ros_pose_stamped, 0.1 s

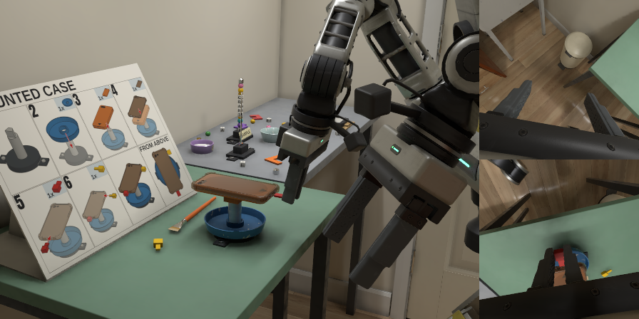R 373 -45 899, 18 -11 -98, 48 88 -1, 15. L 370 351 999, 53 5 -85, 9 -100 0, 82. Base. Camera 504 858 1265, -4 -95 -32, -100 4 2
right_pose: {position: {x: 0.3734, y: -0.0452, z: 0.8991}, orientation: {x: 0.247, y: 0.963, z: -0.029, w: 0.101}}
right_gripper: {position: 0.0149}
left_pose: {position: {x: 0.3702, y: 0.3507, z: 0.9995}, orientation: {x: -0.960, y: -0.043, z: -0.277, w: 0.012}}
left_gripper: {position: 0.0824}
base: {forward: 0.0000, left: 0.0000, turn_left: 0.000}

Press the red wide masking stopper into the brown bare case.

right_pose: {position: {x: 0.3735, y: -0.0448, z: 0.8999}, orientation: {x: 0.246, y: 0.963, z: -0.029, w: 0.102}}
right_gripper: {position: 0.0113}
left_pose: {position: {x: 0.3701, y: 0.3507, z: 0.9999}, orientation: {x: -0.960, y: -0.043, z: -0.277, w: 0.011}}
base: {forward: -0.0002, left: 0.0000, turn_left: 0.000}
